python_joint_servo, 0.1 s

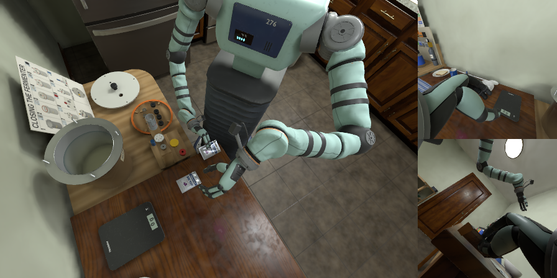R joints 4 24 -50 73 -15 43 8, 328 -20 31, 46 68 -57, 31 48 82, 4, tips 13 28 104, 17 45 106, 3 46 105. L joints 55 44 -44 105 59 -69 115, 561 59 363, 18 -68 -71, -97 -26 1, 32, tips 13 -17 105, 18 -61 105, 4 -62 105. Torso joints 354. Base. Camera 686 90 868, -42 -13 -90, -44 90 7
right.servo_j([0.075, 0.411, -0.876, 1.277, -0.259, 0.745, 0.145])
right.gripper.move(0.004)
right.move_thumb(0.013, 0.028, 0.104)
right.move_index(0.017, 0.045, 0.106)
right.move_middle(0.003, 0.046, 0.105)
left.servo_j([0.961, 0.765, -0.776, 1.826, 1.022, -1.210, 2.011])
left.gripper.move(0.032)
left.move_thumb(0.013, -0.017, 0.105)
left.move_index(0.018, -0.061, 0.105)
left.move_middle(0.004, -0.062, 0.105)
torso.move(0.354)
base.move(0.000, 0.000, 0.000)

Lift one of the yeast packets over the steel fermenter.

right.servo_j([0.069, 0.443, -0.872, 1.398, -0.226, 0.632, 0.209])
right.gripper.move(0.000)
right.move_thumb(0.014, 0.040, 0.100)
right.move_index(0.017, 0.037, 0.102)
right.move_middle(0.003, 0.042, 0.103)
left.move_index(0.018, -0.062, 0.106)
